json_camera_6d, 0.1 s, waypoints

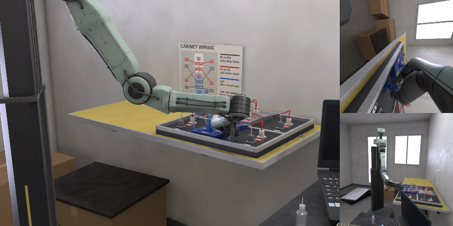R 241 76 1617, 49 45 74, -76 -20 62, 2, tips 19 40 148, 21 70 150, 8 54 76, -14 52 68. Base. Camera 531, -2 -97 -24
{"arm": {"position": [0.241, 0.076, 1.617], "rotation": [-0.427, 0.870, -0.246, -0.759, -0.198, 0.620], "gripper": 0.002, "thumb": [0.019, 0.040, 0.148], "index": [0.021, 0.070, 0.150], "middle": [0.008, 0.054, 0.076], "ring": [-0.014, 0.052, 0.068]}, "base": [0.000, 0.000, 0.000]}

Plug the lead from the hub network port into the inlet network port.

{"arm": {"position": [0.240, 0.079, 1.618], "rotation": [-0.435, 0.868, -0.239, -0.755, -0.207, 0.622], "gripper": 0.000, "thumb": [0.021, 0.048, 0.146], "index": [0.023, 0.061, 0.147], "middle": [0.008, 0.053, 0.076], "ring": [-0.014, 0.052, 0.068]}, "base": [-0.001, 0.000, 0.000]}
